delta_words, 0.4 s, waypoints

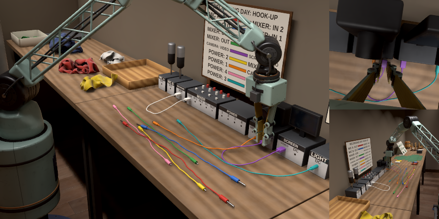R 376 630 1199, 9 99 6, 55 0 -84, 19. Base. Camera 686, 0 40 92, 100 -1 0

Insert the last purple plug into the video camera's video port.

R right 9 away 5 tipaway 0 close 9 B500500500
